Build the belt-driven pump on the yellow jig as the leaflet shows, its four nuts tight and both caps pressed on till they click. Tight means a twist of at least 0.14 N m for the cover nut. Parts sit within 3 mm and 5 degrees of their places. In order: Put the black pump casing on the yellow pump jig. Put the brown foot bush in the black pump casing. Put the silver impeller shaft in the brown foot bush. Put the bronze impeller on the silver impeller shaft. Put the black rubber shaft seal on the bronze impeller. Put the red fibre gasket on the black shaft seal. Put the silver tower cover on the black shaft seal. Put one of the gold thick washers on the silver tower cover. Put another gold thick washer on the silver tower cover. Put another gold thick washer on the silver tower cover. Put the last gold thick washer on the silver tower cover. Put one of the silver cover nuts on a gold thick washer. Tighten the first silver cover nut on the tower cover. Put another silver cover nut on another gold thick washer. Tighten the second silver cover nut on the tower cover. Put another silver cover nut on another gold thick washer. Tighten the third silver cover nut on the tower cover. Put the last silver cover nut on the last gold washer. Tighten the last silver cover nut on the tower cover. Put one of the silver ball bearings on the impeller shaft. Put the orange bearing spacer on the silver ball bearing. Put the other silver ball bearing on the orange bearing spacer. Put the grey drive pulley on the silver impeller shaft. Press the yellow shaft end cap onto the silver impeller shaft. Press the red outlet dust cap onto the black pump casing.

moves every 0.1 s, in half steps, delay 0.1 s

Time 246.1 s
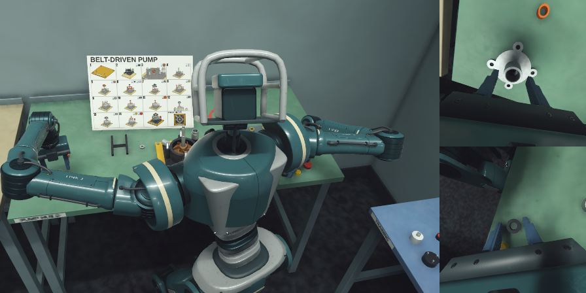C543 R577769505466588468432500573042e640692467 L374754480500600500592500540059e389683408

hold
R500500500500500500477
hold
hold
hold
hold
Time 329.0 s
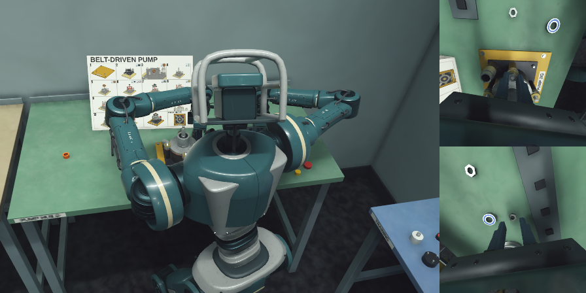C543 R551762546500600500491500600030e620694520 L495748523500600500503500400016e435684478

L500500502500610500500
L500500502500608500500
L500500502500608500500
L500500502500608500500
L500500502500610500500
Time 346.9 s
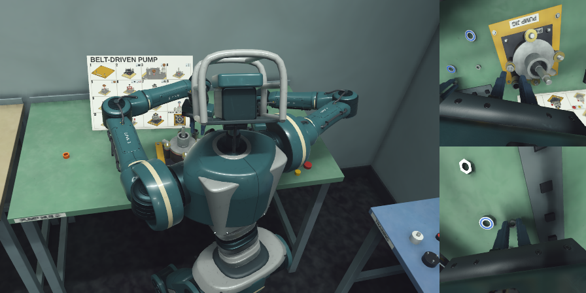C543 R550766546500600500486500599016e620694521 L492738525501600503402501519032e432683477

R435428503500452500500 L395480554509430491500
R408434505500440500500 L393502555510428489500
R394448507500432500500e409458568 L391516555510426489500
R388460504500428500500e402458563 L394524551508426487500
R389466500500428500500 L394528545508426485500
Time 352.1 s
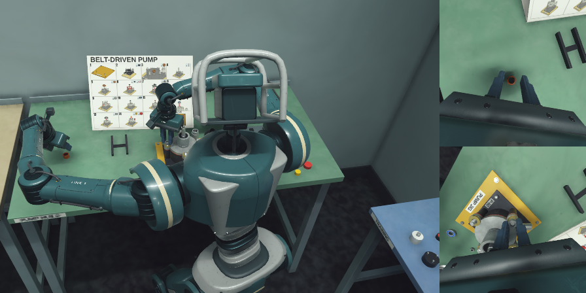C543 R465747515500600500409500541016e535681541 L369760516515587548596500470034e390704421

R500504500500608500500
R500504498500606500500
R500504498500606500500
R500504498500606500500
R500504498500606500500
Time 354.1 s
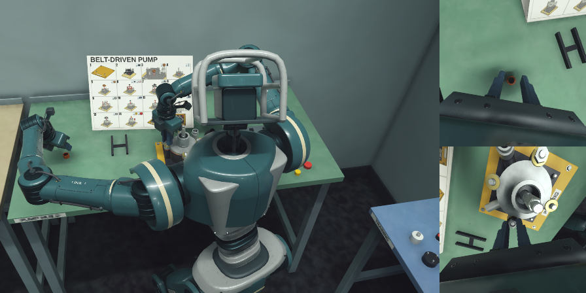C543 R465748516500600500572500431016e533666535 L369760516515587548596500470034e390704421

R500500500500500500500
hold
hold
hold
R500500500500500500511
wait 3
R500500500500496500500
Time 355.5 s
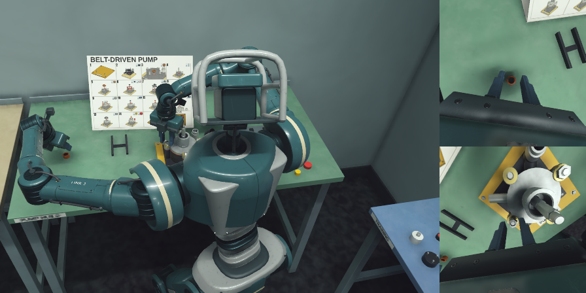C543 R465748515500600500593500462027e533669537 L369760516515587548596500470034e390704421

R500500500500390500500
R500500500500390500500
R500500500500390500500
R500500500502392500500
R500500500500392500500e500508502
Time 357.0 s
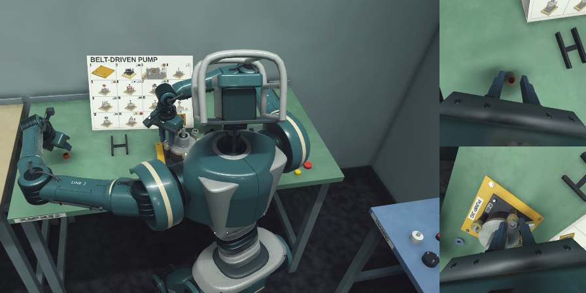C543 R465748515500600500408500539027e535682541 L369760516515587548596500470034e390704421

R500500500500392500500
R500500500500390500500
R500500500500390500500
R500500500500390500500e500500500
R500500500500392500500
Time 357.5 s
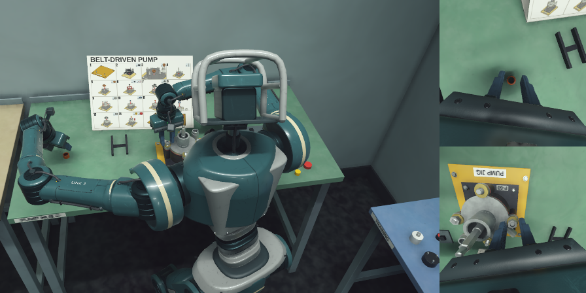C543 R465748515500600500412500452027e535685541 L369760516515587548596500470034e390704421

R500500500500394500500
R500500500500426500500
R500500500500470498500
hold
R500500500500500500481
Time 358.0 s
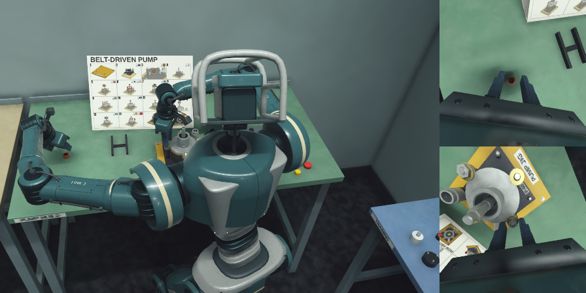C543 R465747515500600500476500403027e535685541 L369760516515587548596500470034e390704421

hold
hold
hold
R500500498500504500500
R500500498500536500500
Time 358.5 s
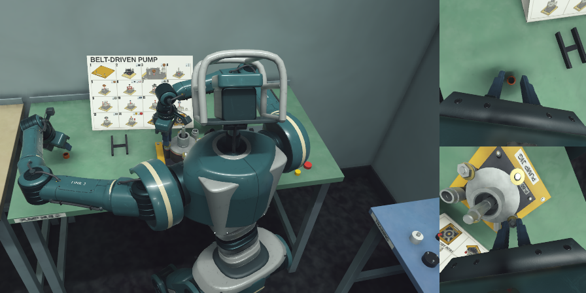C543 R465747515500600500477500403016e535685541 L369760516515587548596500470034e390704421

R500500498500578500500
R500500498500602500500
R500500498500608500500
R500500498500610500500
R500500498500610500500e500486498
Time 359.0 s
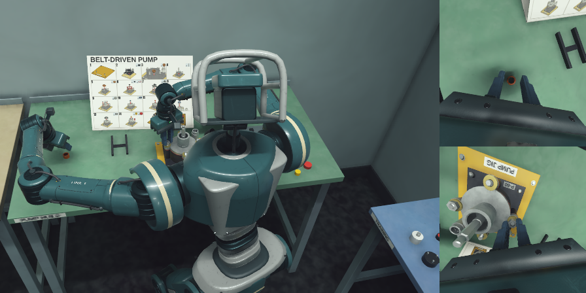C543 R465747515500600500421500439016e535685541 L369760516515587548596500470034e390704421

R500500498500608500500
R498500498500608500500
R498500498500610500500
R498500498500610500500
R498500498500610502500e497484495
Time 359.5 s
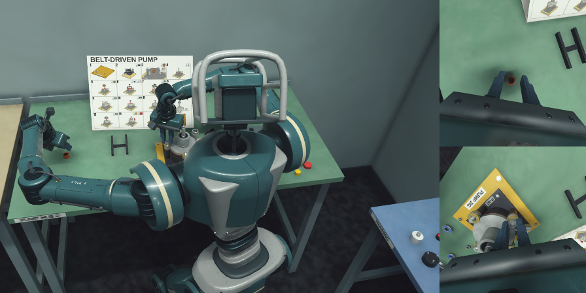C543 R465748515501600500406501534016e535682541 L369760516515587548596500470034e390704421

R498500498500608502500
R498500498500608502500
R498500498500610500500
R498500498500608500500
R498500498500608502500
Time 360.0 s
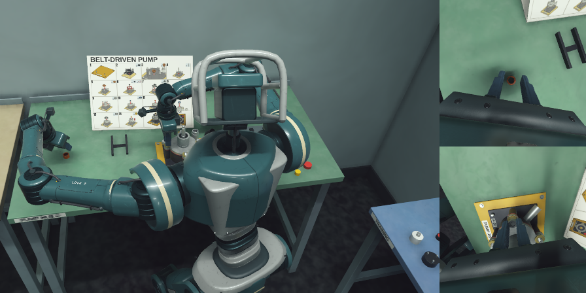C543 R465748515501600500479500598016e535679540 L369760516515587548596500470034e390704421

R498500498500610502500e499484496
R498500498500610500500
R498500498500608500500
R498500498500608502500
R498500498500610502500e495478491
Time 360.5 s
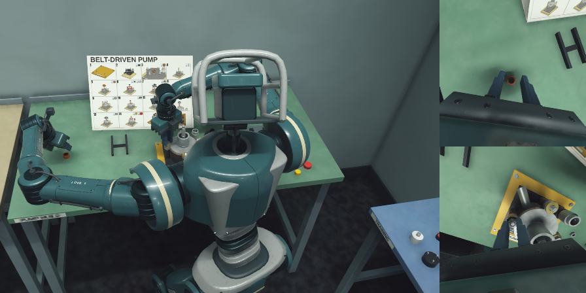C543 R465748515501600500571500570016e534675539 L369760516515587548596500470034e390704421

R498500498500610500500
R498500498500610500500
R498500498500608502500
R498500498500608502500
R498500498498606500500
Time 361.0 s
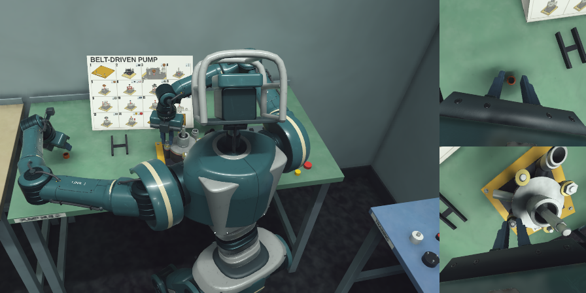C543 R465748515500600501597500477016e534670537 L369760516515587548596500470034e390704421

R498500498498574500500
hold
R498500498500506502500
hold
hold
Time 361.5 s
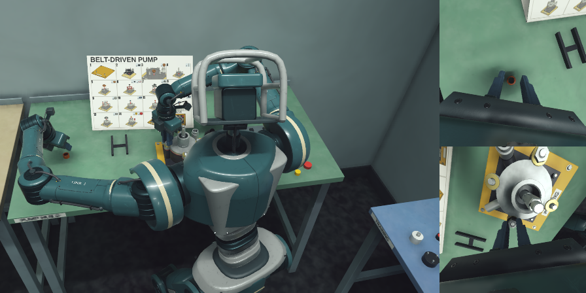C543 R465748515500600500572500431016e533668536 L369760516515587548596500470034e390704421

R498498498500498500511
hold
hold
hold
R500500502500498500500
R500502500500464500500
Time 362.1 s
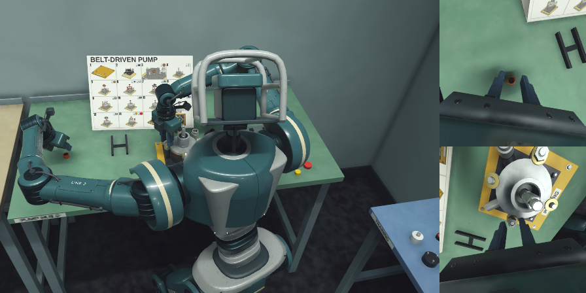C543 R465748515500600500573500431027e533667536 L369760516515587548596500470034e390704421

R500502500500422500500
R502500500500398500500
R500500502500390500500e503514507
R500500500500390498500
R500500500500392500500
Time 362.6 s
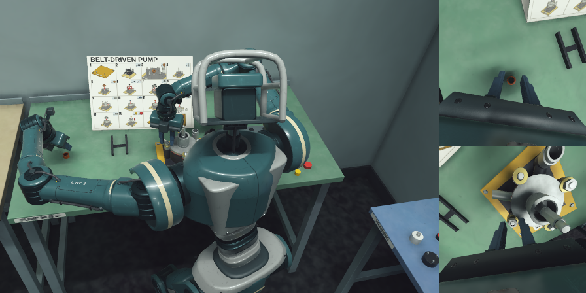C543 R465748515500600500600500492027e534671537 L369760516515587548596500470034e390704421

R500500500500392500500
R500500500500392500500
R500500500500392500500
R500502500500390500500
R500502500500390500500
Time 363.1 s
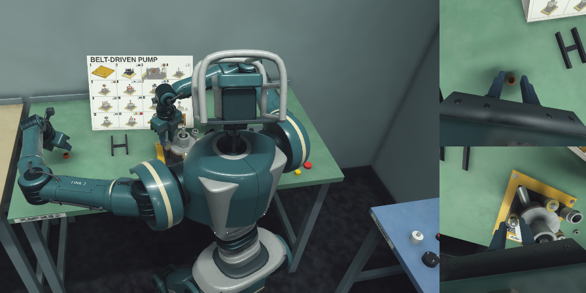C543 R465748515500600500568500573027e534676539 L369760516515587548596500470034e390704421

R500500500500392500500
R500500502500392500500e502506502
R500500500500390500500
R500500500500390500500
R502500500500392500500
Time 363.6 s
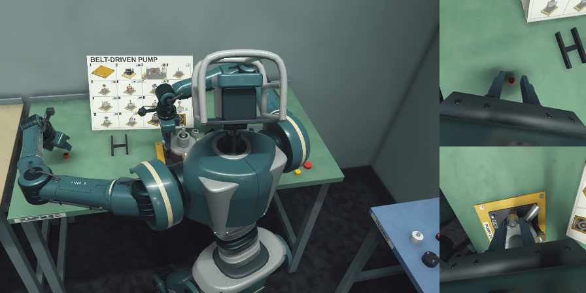C543 R465748515500600500464500593027e535679540 L369760516515587548596500470034e390704421

R500500500500392500500
R500500500500392500500
R500500500500390500500
R500500500500390500500
R500502500500392500500e498504500
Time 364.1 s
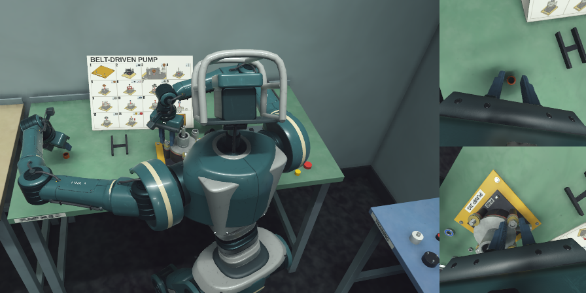C543 R465748515500600500402500520027e535683541 L369760516515587548596500470034e390704421

R500500500500392500500
R500498500502390500500
R500500500502390500500
R500500500500390498500
R500500500500394498500
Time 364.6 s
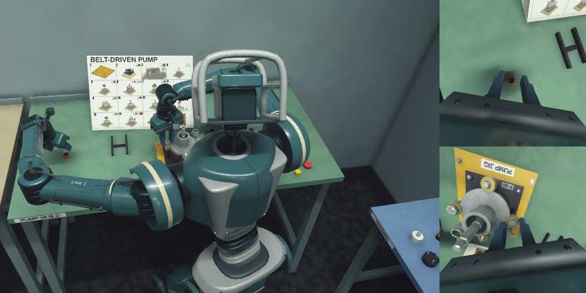C543 R465748515500600500424500435027e536685541 L369760516515587548596500470034e390704421

R500502500500428500500
R500502500500470500500
R500500500
R500498500500500500481
hold
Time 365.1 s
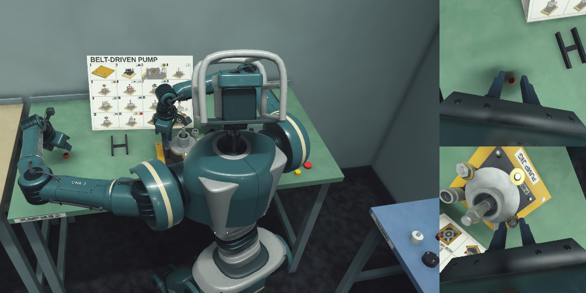C543 R465748515500600500477500403027e535686542 L369760516515587548596500470034e390704421

R500500500
hold
R500500500500504500500
R500500500500536500500
R500500498500578500500e496490497
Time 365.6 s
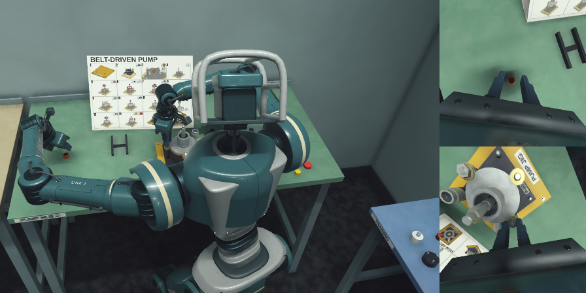C543 R465748515500600500476500403016e535686542 L369760516515587548596500470034e390704421

R500500498500602500500
R500500498500608500500
R500500498500608500500
R500500498500608500500e500488498
R500500498500608500500
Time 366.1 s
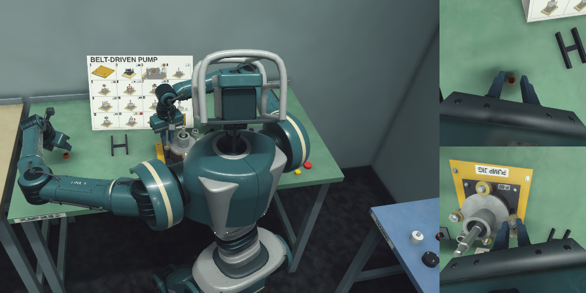C543 R465748515500600500410501456016e535684541 L369760516515587548596500470034e390704421

R498500498500610502500
R498500498500610502500
R498500498500608500500
R498500498500608500500e500486498
R498500498500608502500
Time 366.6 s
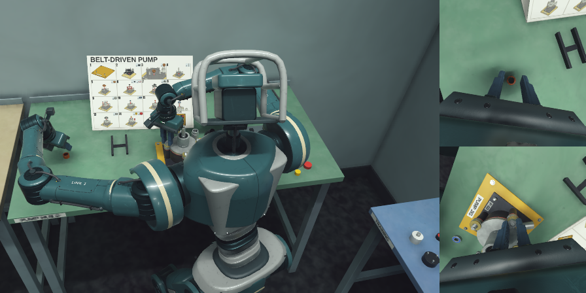C543 R465748515501600500415501553016e535682541 L369760516515587548596500470034e390704421

R498500498500610502500
R498500498500610502500
R498500498500610502500e499484496
R498500498500608502500
R498500498500610500500
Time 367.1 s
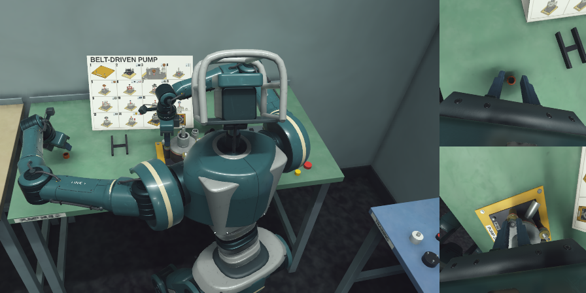C543 R465748515500600500499500600016e535678540 L369760516515587548596500470034e390704421

R498500498500610500500
R498500498500608500500
R498500498500608502500e497480493
R498500498500608502500
R498500498500610500500
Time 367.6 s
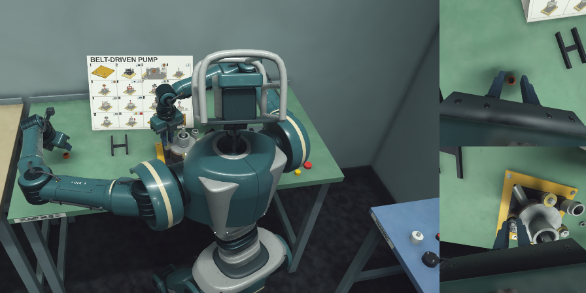C543 R465748515500600500584500555016e534674539 L369760516515587548596500470034e390704421

R498500498500610500500
R498500498500610500500
R498500498500610500500
R498500498500606502500e495476489
R498500498500572502500
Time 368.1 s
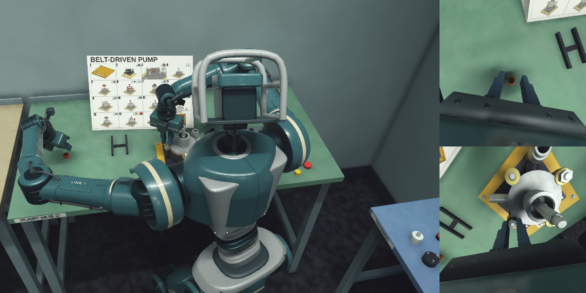C543 R465748515501600500591500458016e533670537 L369760516515587548596500470034e390704421

R498500498500530500500
hold
hold
R498500498498500502511
hold
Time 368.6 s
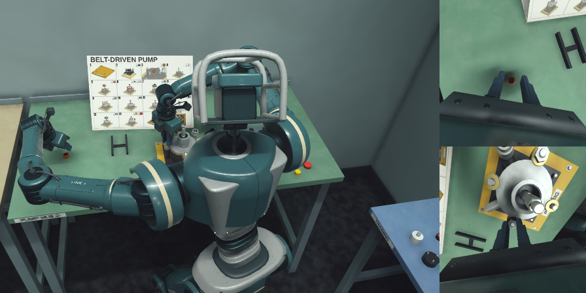C543 R465748515501600501572500431016e533667536 L369760516515587548596500470034e390704421

hold
hold
R500500500500482500500
R500500500502442500500
R500500502502406500500
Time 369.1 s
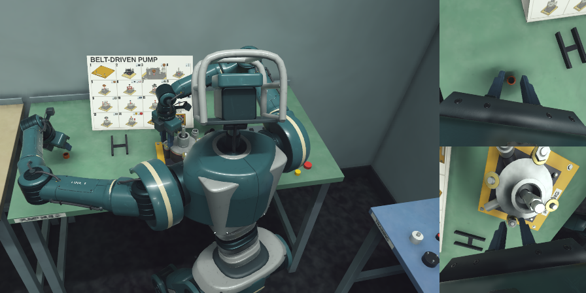C543 R465748515500600500575500434027e533668536 L369760516515587548596500470034e390704421

R500500502500392498500
R500500500500392498500
R500500500500392500500
R502500500500392500500
R502500502500390500500
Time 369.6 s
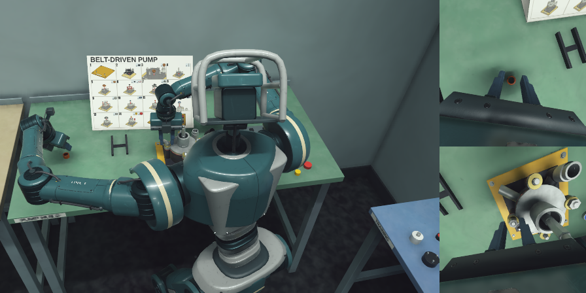C543 R465748515500600500598500522027e534673538 L369760516515587548596500470034e390704421

R500502500500392500500
R500500500500392500500
R500500500500392500500e502508502
R500500500500390500500
R500500500500392500500
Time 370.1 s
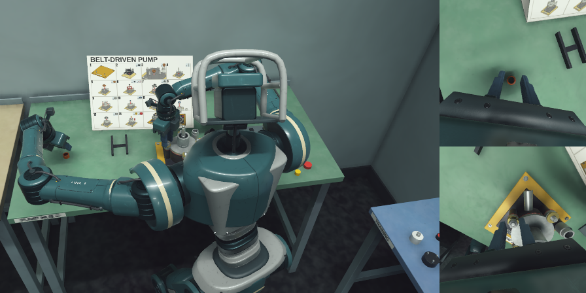C543 R465748515500600500534500594027e535677540 L369760516515587548596500470034e390704421

R500500500500392500500
R500500500500392500500
R500500500500390500500
R500500500500390500500
R500502500500390500500e498504500
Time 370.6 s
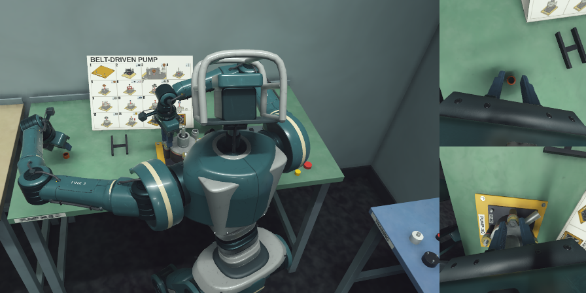C543 R465748515500600500447500585027e535681541 L369760516515587548596500470034e390704421

R500502500500392500500
R500500500500392500500
R502500500500390498500
R500500500500390500500
R498500500500390500500
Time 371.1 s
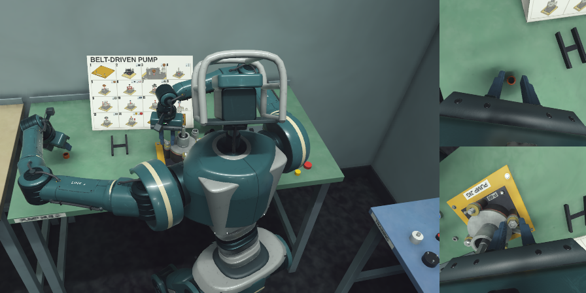C543 R465748515500600500400500501027e535683541 L369760516515587548596500470034e390704421

R500500500500390500500
R500500500500392500500
R500500500500390500500
R500500500500408500500e498502500
R500500500500450500500
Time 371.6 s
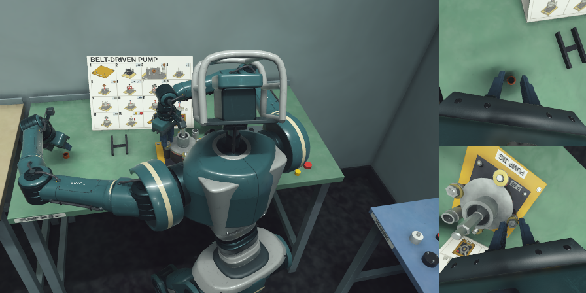C543 R465748515500600500446500416027e536686542 L369760516515587548596500470034e390704421

R500500500500484500500
hold
R500500500500500500481
hold
hold
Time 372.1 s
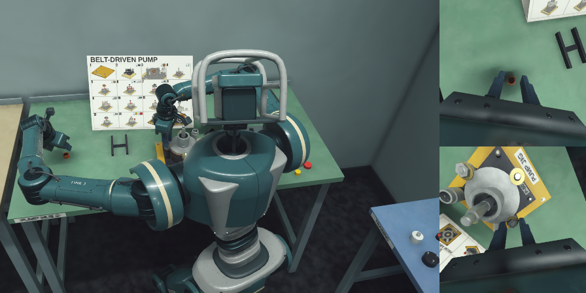C543 R465748515500600500477500403027e536686542 L369760516515587548596500470034e390704421

hold
hold
hold
R500500500500518500500
R500500500500558500500
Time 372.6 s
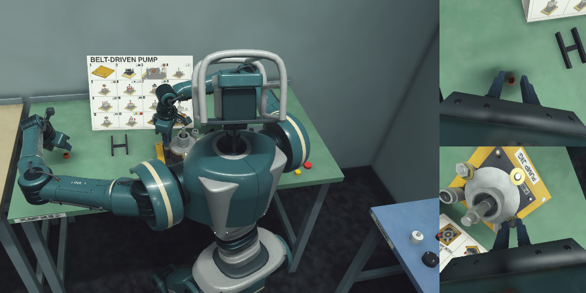C543 R465748515500600500475500403016e536686542 L369760516515587548596500470034e390704421

R500500500500592500500
R500500498500606500500
R500500498500610500500e498488498
R500500498500610500500
R500500498500610500500
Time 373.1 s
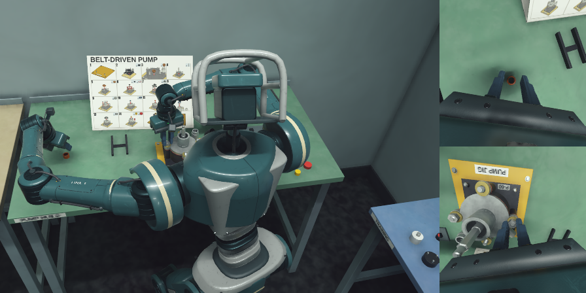C543 R465748515500600500415500447016e535685541 L369760516515587548596500470034e390704421

R500500498500608500500
R500500498500608500500e500486498
R498500498500610500500
R498500498500610500500
R498500498500608502500
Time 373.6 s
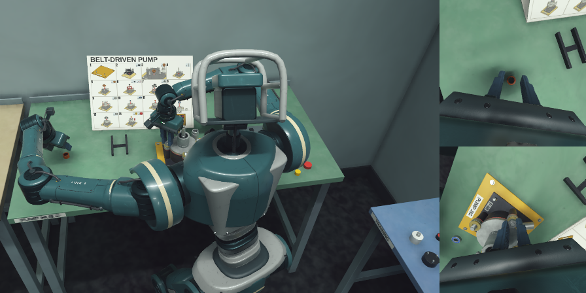C543 R465748515501600500415500553016e535682541 L369760516515587548596500470034e390704421

R498500498500608502500
R498500498500610502500e497484495
R498500498500610502500
R498500498500610502500
R498500498500608500500
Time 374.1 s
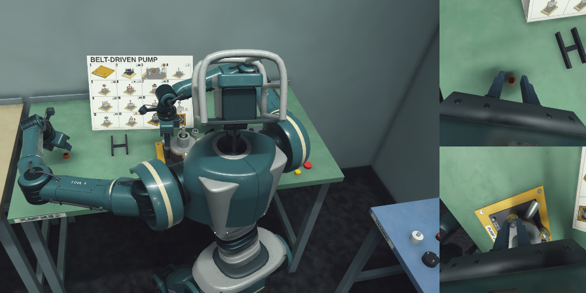C543 R465748515500600500489500599016e535679540 L369760516515587548596500470034e390704421

R498500498500608500500
R498500498500608502500
R498498500500610502500e499480494
R498498500500610502500
R498498498500610500500
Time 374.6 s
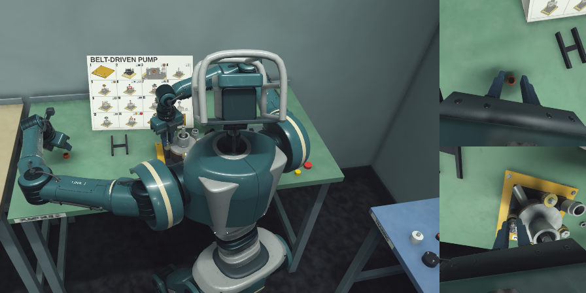C543 R465749515500600500584499554016e534675539 L369760516515587548596500470034e390704421

R498498498500608500500
R498498498500608502500
R498498498500608502500
R498498498500610502500e497478492
R498498498500592500500
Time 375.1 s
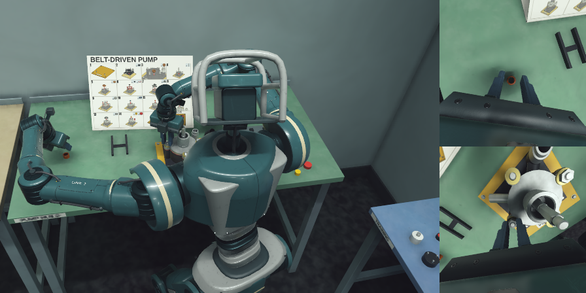C543 R465749515500600500591500458016e534671537 L369760516515587548596500470034e390704421

R498498498500552500500
hold
hold
R500500500500500500500
hold
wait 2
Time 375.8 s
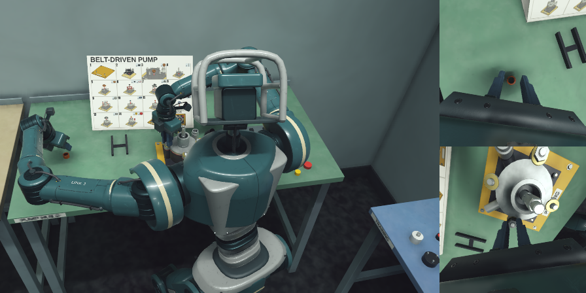C543 R465749515501600501572500430016e533669536 L369760516515587548596500470034e390704421

R500500500500500500511
hold
hold
R500500500
R500500500500498500500
R500500500500470500500
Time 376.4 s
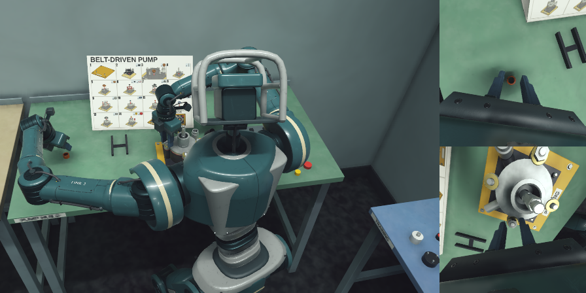C543 R465749515501600500572500430027e533669536 L369760516515587548596500470034e390704421

R498498500500428500500
R498498500500400500500
R500500500498392500500
R502502500500390500500
R500500500500392500500
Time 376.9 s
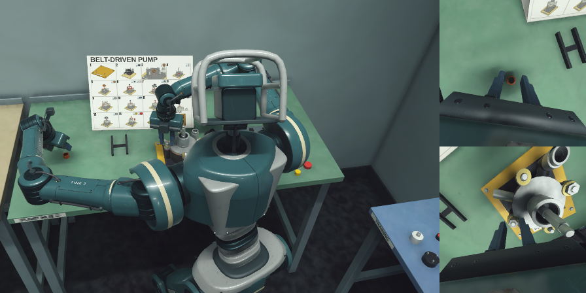C543 R465748515500600500600500498027e534672538 L369760516515587548596500470034e390704421

R500500500500392500500
R500500500500390500500
R500500500500390500500
R500500500500392500500e500508502
R500502500500390500500
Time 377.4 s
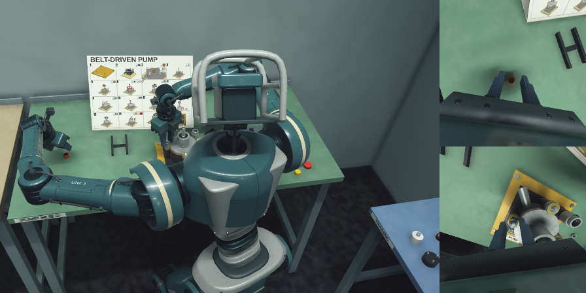C543 R465748515500600500563500577027e535677540 L369760516515587548596500470034e390704421

R500500500500390500500
R500500500500392500500
R500500500500392500500
R502500500500390500500
R500500500500390500500
